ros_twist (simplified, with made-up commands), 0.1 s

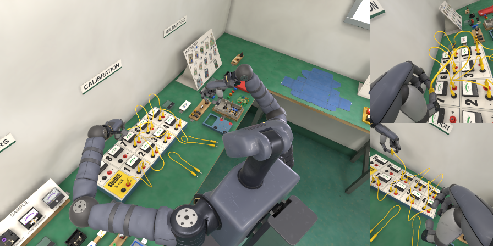R 472 -245 371, -8 20 -98, 93 37 0, 14, tips 17 26 106, 17 67 108, 6 43 74, -10 40 66, -21 39 60. L 643 130 221, 0 -31 -95, -74 64 -21, 2, tips 19 -34 107, 19 -55 109, 7 -45 63, -10 -43 56, -22 -42 51. Base. Camera -99 463 1178, 48 -48 -73, -63 -77 9

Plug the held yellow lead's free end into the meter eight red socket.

right_twist: {linear: {x: -0.001, y: -0.004, z: -0.001}, angular: {x: -0.04, y: 0.00, z: 0.00}}
right_gripper: {position: 0.014}
right_thumb: {thumb_x: 0.000, thumb_y: 0.000, thumb_z: 0.000}
right_index: {index_x: 0.000, index_y: 0.000, index_z: 0.000}
right_middle: {middle_x: 0.000, middle_y: 0.000, middle_z: 0.000}
right_ring: {ring_x: 0.000, ring_y: 0.000, ring_z: 0.000}
right_little: {little_x: 0.000, little_y: 0.000, little_z: 0.000}
left_twist: {linear: {x: 0.006, y: 0.006, z: -0.170}, angular: {x: -0.07, y: 0.42, z: 0.56}}
left_gripper: {position: 0.000}
left_thumb: {thumb_x: 0.000, thumb_y: 0.000, thumb_z: 0.000}
left_index: {index_x: 0.000, index_y: 0.000, index_z: 0.000}
left_middle: {middle_x: 0.000, middle_y: 0.000, middle_z: 0.000}
left_ring: {ring_x: 0.000, ring_y: 0.000, ring_z: 0.000}
left_little: {little_x: 0.000, little_y: 0.000, little_z: 0.000}
cmd_vel: {linear: {x: 0.000, y: 0.000}, angular: {z: 0.00}}
